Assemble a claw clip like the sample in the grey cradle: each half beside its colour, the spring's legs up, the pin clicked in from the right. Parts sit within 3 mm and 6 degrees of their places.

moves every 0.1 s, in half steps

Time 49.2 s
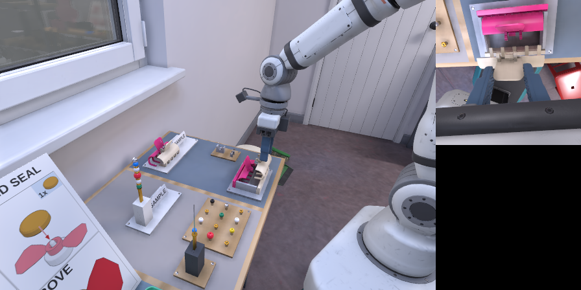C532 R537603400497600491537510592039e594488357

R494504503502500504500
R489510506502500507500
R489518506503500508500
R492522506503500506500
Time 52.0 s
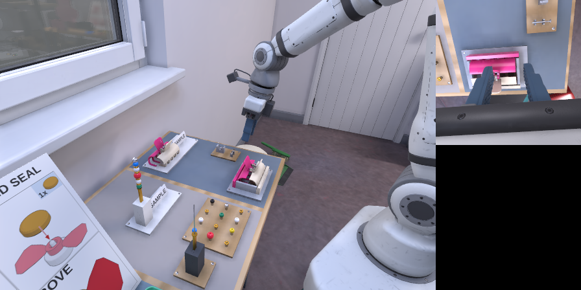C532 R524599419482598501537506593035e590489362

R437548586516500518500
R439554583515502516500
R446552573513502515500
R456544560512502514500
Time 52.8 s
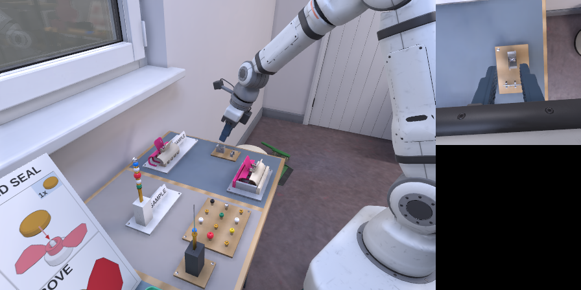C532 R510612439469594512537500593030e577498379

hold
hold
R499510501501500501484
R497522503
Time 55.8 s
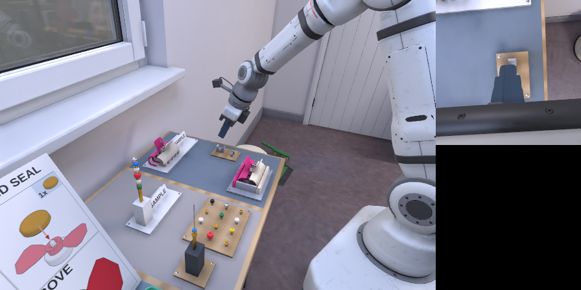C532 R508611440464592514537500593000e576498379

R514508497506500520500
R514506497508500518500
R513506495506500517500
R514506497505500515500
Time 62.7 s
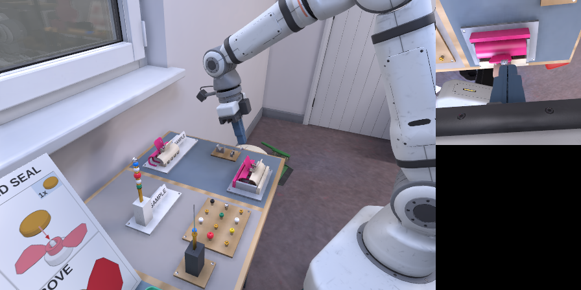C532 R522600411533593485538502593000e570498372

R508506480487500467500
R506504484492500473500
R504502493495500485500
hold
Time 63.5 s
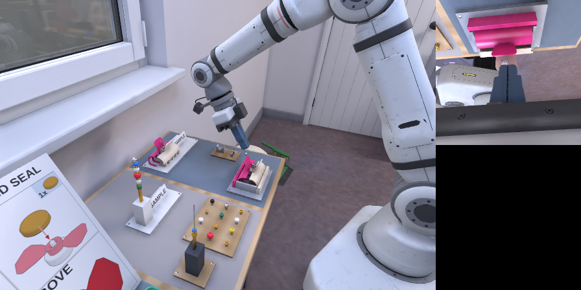C532 R526602407547586480538501593000e563502375

R538528483
R521532489501500501500
R510532495
R506524497
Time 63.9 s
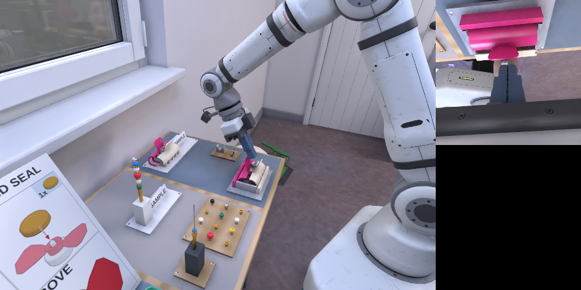C532 R530608405546587481538500593000e564501374

R503518500
R500514500
R500508500
R500504500
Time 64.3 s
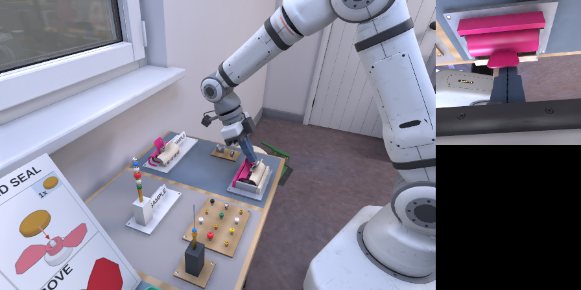C532 R530611405546587481538500593000e563502375

R500502500
hold
hold
R500502500500500500512
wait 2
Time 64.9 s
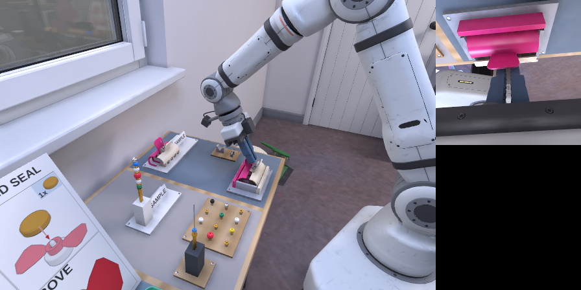C532 R530611405546587481538500593010e563502375

hold
R493484502
R478460509500502500500
R469448515503508506500
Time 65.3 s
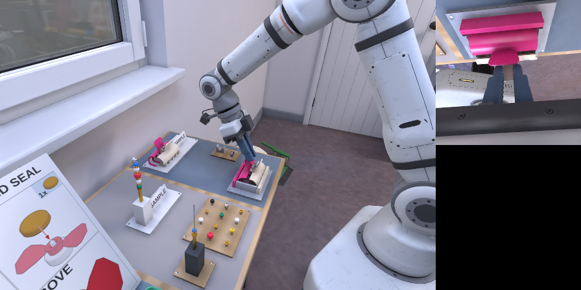C532 R528608406546587481538500592012e563502375

R472458521508518512500
R481476521513528518508
R487492520515532519500
R492500517512532519500
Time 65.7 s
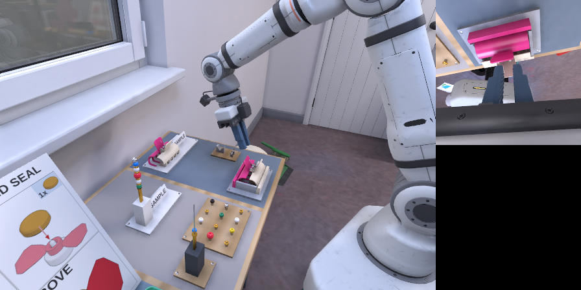C532 R524602410533592481553498585015e568499374

R495504520512532519500
R497508521513532518500
R497510521512532517500
R497510521512534517500
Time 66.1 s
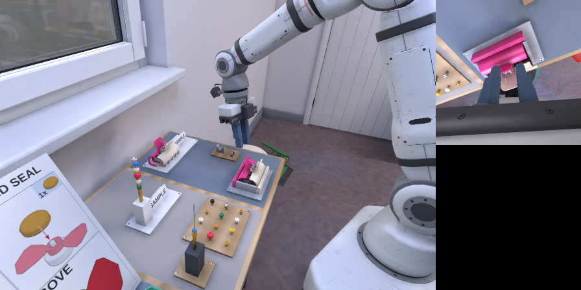C532 R523603414517597483571500570020e573497373

R498510523512534517500
R498512523510534515500
R498512526509536514500
R500514527508536515500
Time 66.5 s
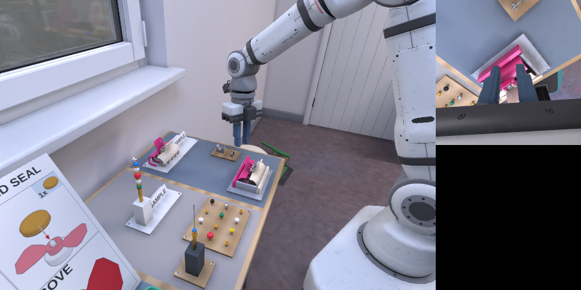C532 R522606419503599488586504551020e577496373

R500514527508536515500
R500514527508536512500
R500514527508536512500
R501514528506536514500
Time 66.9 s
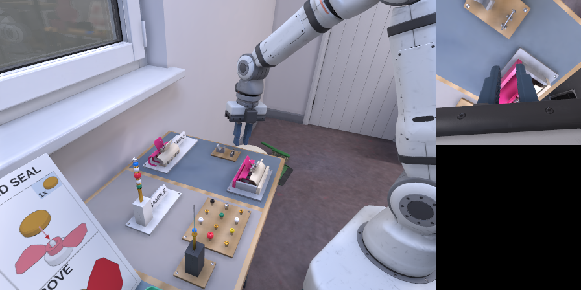C532 R522609425491599494595511528020e579495374

R500514530505536513500
R500514530505536513500
R500516530503538511500
R501514531503538511500
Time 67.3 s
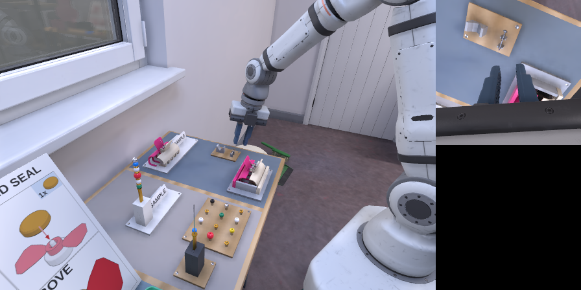C532 R522612431481598500598519503020e580495376

R500514533503538511500
R501516531503536511500
R503514532502536513500
R503514530500534511500
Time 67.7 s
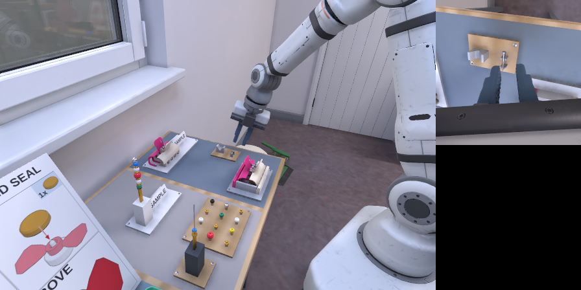C532 R522615437474596507594527478020e581496379

R501510525502530510500
R501508517502520507500
hold
hold
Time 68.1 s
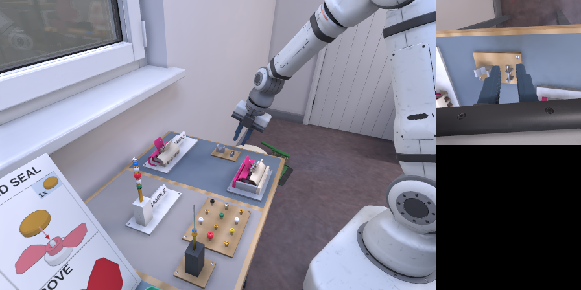C532 R523616441470595512588532464020e581497380

hold
R492518503500500500497
R486534506
R485538508501498499500
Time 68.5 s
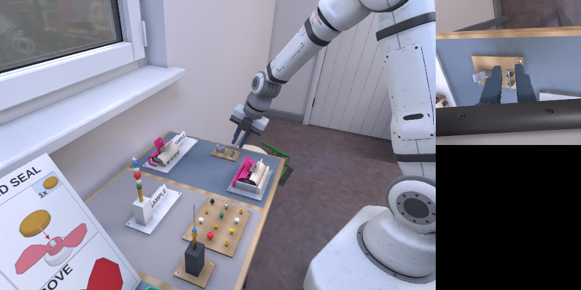C532 R521621442471595512588532464017e578499383

R490526505
R494516503
R496514502
R497508500
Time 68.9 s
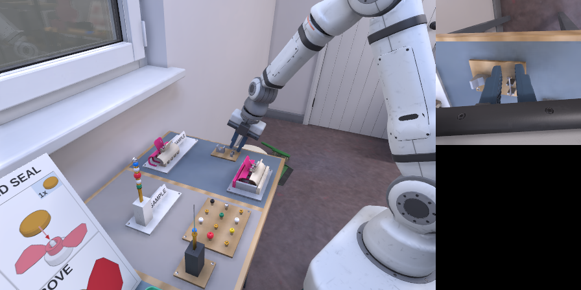C532 R520625443471595512588532465017e576501385

hold
hold
R500500500499500501483
hold
R500500500500500500500
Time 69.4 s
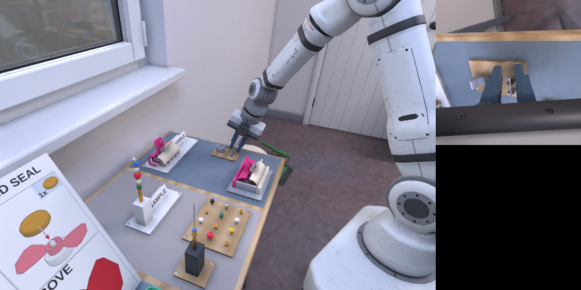C532 R519625443470595512588532465012e576501386

hold
hold
hold
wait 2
R501480501
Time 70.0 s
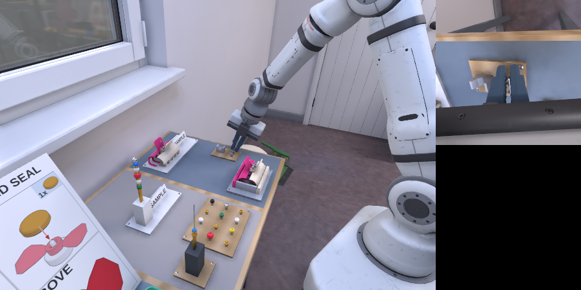C532 R519625443471595512588532465006e576501386

R501460501
R500448500
R500454500
R500472500
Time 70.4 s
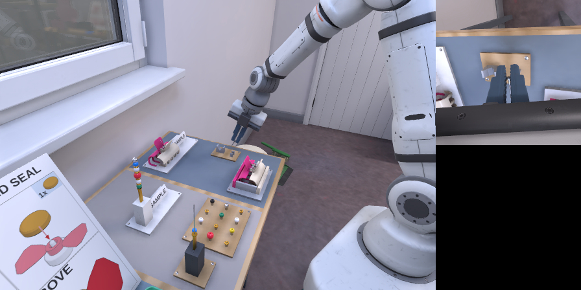C532 R520615443471595512588532465006e579498381

hold
hold
hold
R518478484497502492500
R538458465495502482500
